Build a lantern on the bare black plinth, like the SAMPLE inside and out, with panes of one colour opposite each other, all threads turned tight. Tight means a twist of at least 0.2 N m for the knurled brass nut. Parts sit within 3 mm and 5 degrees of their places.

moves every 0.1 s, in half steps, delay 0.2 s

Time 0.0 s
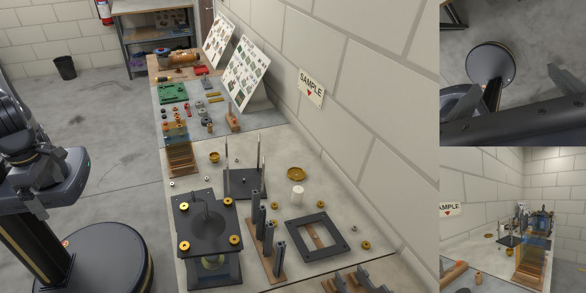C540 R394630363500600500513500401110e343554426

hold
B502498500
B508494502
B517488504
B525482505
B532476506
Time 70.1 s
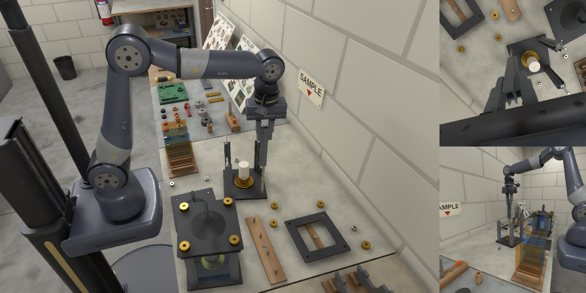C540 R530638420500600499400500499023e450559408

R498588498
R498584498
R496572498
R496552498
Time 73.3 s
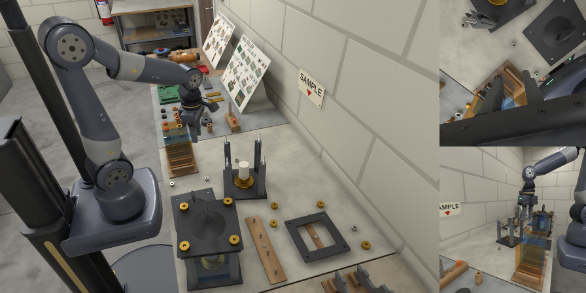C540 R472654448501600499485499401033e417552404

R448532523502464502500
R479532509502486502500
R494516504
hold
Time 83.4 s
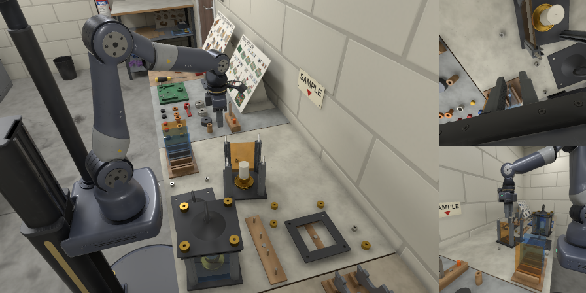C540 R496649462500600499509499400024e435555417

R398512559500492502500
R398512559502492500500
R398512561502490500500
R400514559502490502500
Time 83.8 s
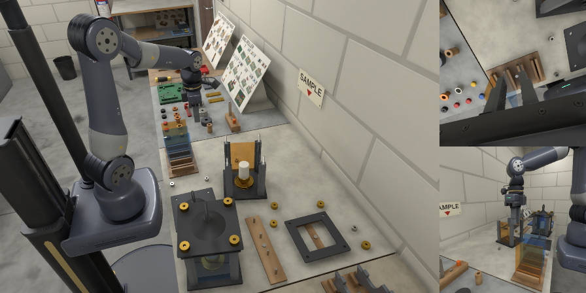C540 R471652477501600499516499401024e428554418

R406516556502492502500
R429522541500494502500
R460532523500496502500
R487528507
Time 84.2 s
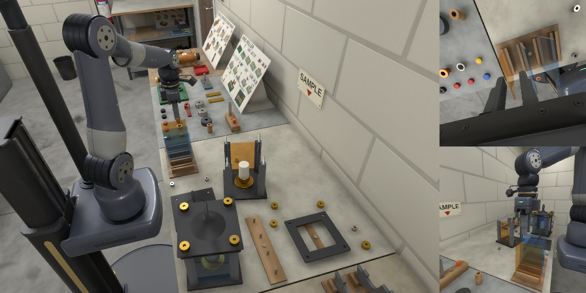C540 R451656489501600499522499403024e423554422

R496514500502498500500
hold
hold
hold
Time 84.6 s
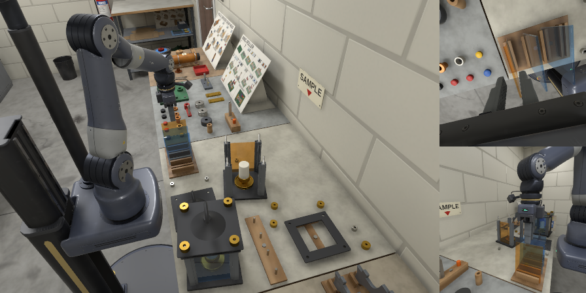C540 R447660491501600499524499403024e423555426

hold
hold
R502500498
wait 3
R500516496
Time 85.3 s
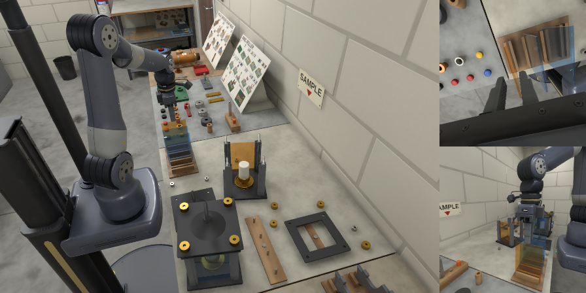C540 R448660492501600499524499403024e423555426

R500534496
R500540498
R500536498
R498534496
R500528496
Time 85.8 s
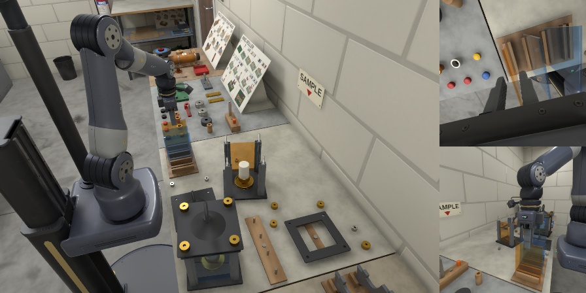C540 R448666492501600499524499403024e425556430

R500516498
R500504498
hold
hold
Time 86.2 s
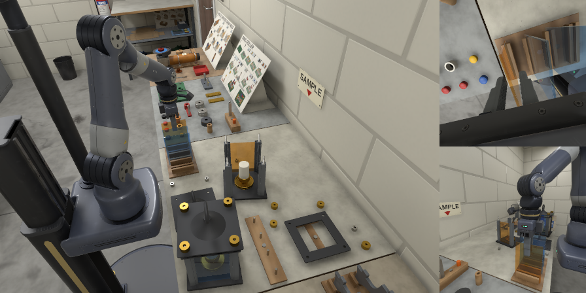C540 R448672491501600499524499403024e426558433

R500498498500502502476
hold
R500500498500500500500
hold
hold
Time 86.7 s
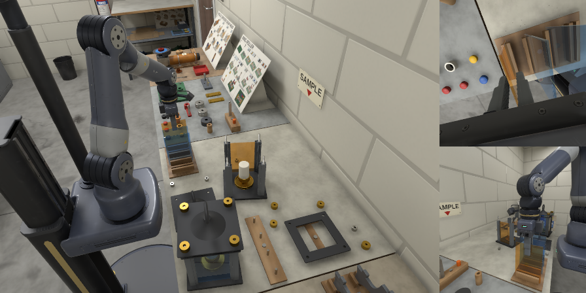C540 R448672491500600499523499403010e426558433

hold
R500488494
R500466494
R500442494
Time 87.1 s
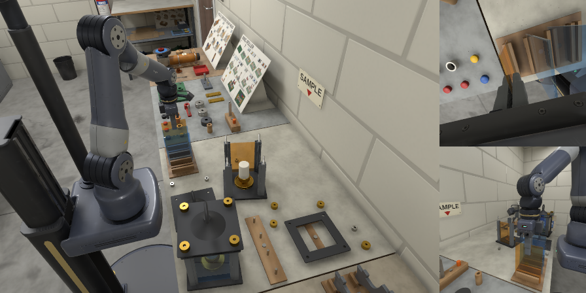C540 R448672492500600500524500403004e426558433

R500426494
R500408496
R500388500
R502380498
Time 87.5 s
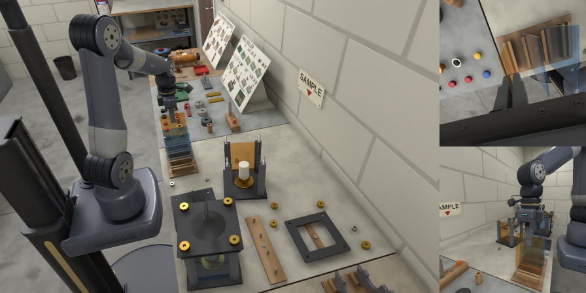C540 R448661491500600499524499403004e424555427

R506376494
R524392476500502500500
R550422447500506500500
R571454425500508500500
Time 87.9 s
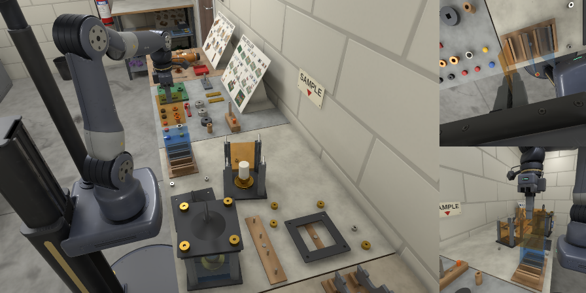C540 R448636491500600499524499403004e420553416

R582472415500508500500
R586482412500508500500
R586486410500508498500
R584488410498508498500
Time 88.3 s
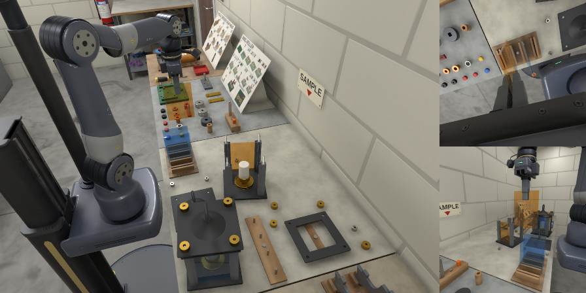C540 R462624476500600500519500402004e418552407

R586486410498508498500
R586486410500508500500
R586488410500508500500
R586488410498508498500
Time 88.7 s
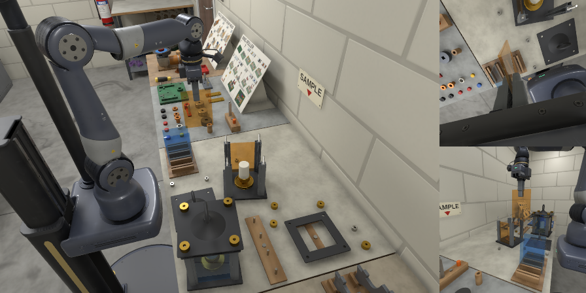C540 R480621457500600500512500401004e417552404

R586486410498508498500
R586488410498508498500
R586490410498508500500
R578512417498508500500
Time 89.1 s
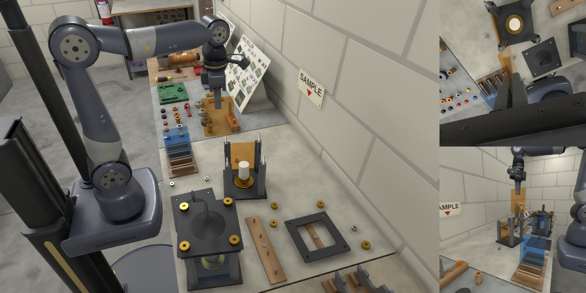C540 R498618438500600500506500400004e422552405

R560548436500506498500
R537566460500504498500
R515558483
R502540496
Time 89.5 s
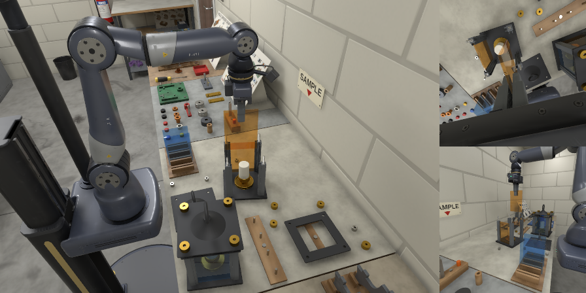C540 R514621422499600500501500400004e433554406

R498518500
hold
hold
hold
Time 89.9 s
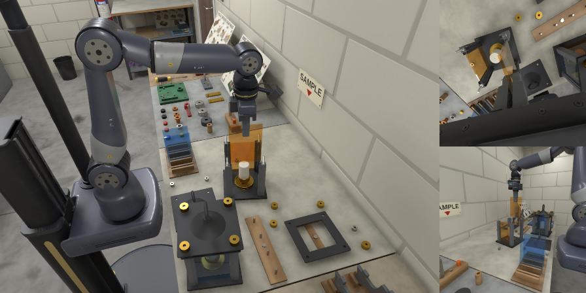C540 R516630419500600500500500400004e436554406

hold
hold
R498498500
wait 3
R500510500
R500520500
R500522500
R500516500
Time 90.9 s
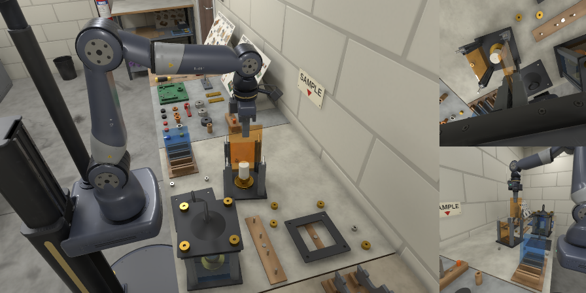C540 R516632420500600500500500400004e436554406

hold
hold
R498500498
hold
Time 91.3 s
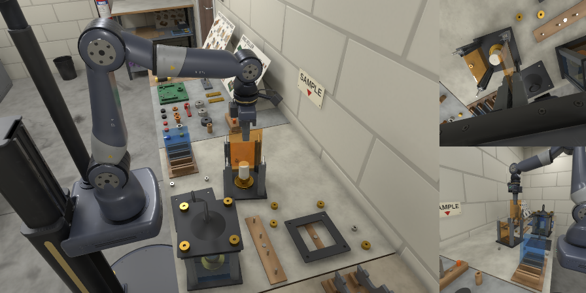C540 R516635420500600500500500400004e437554406

R498502498
R500518500
R500540500
R498562498
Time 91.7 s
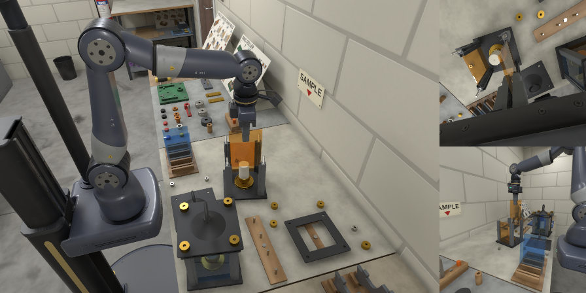C540 R516636420500600500500500400004e437554406

R498574498
R498576498
R498578500
R498576500
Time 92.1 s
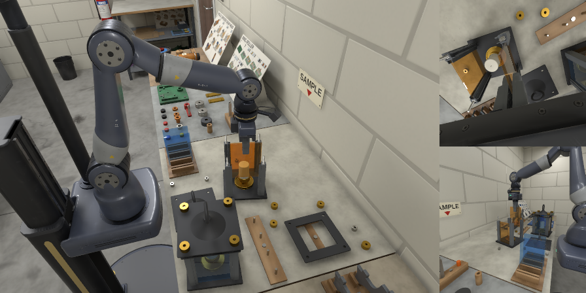C540 R516650420500600500500500400004e441556407

R498572498
R500554498
R498534498
R498522500
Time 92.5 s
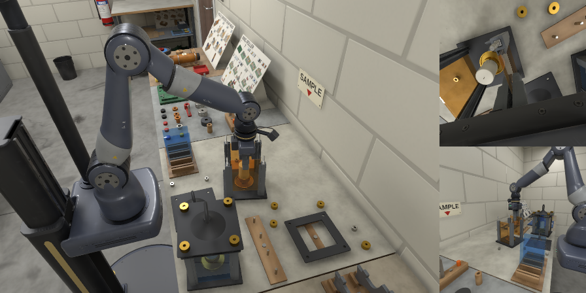C540 R516667420500600500500500400004e449559408

R498514500
hold
R498502498
hold
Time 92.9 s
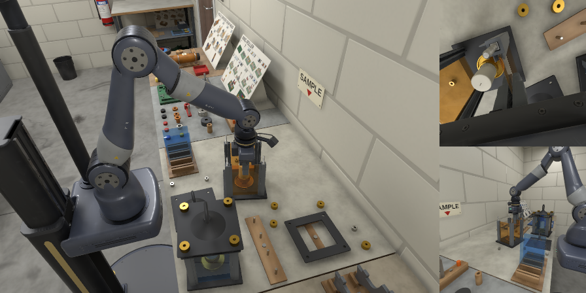C540 R516671420500600500500500400004e452560409

hold
R498502498498500500520
hold
hold
R500500500
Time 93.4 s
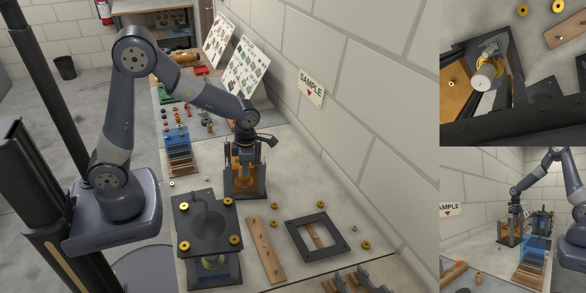C540 R516671420500600499500499400011e452560409

hold
hold
R498486498
R498464498
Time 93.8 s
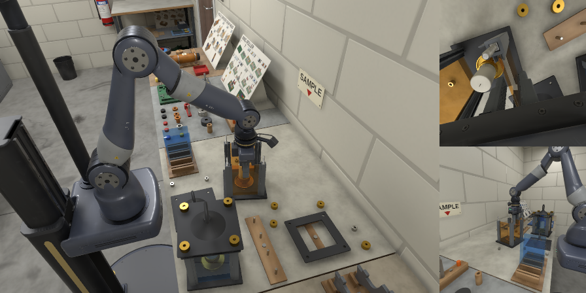C540 R516672420500600499500499400024e453560409

R498446500
R500432500
R485432511500498500500
R460440533500496500500
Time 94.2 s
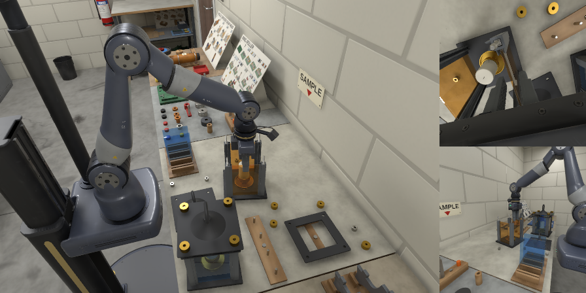C540 R516663420500600499500499400024e449558408

R436460558500494500500
R419486573500492500500
R410500580500490502500
R408502582502490502500
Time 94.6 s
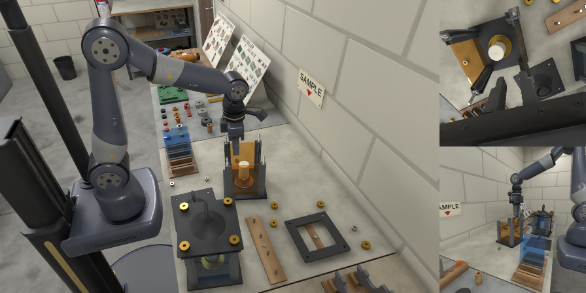C540 R506653429500600499504499400024e437555408

R410504582502492500500
R406504584502490500500
R406504584502490502500
R408504582502492502500
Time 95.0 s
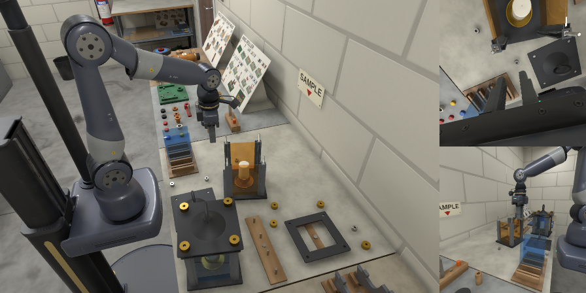C540 R487653447501600499511499401024e426553409

R408506584500492502500
R408506582500490502500
R410506580502490502500
R412508578502490500500
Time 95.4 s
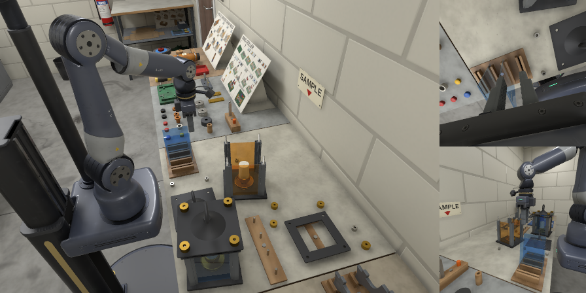C540 R469654463501600499517499401024e422552410

R434516560502494500500
R462530535502496502500
R487530513
hold
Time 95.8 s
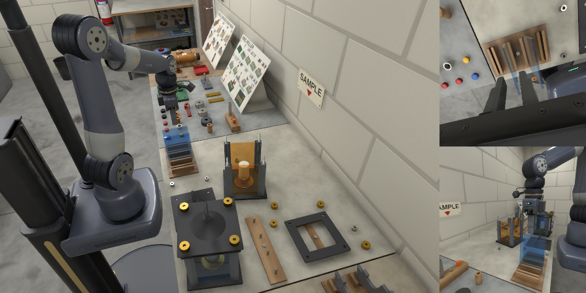C540 R451657480501600499524499403024e421553415

R498502500
hold
hold
R502516494
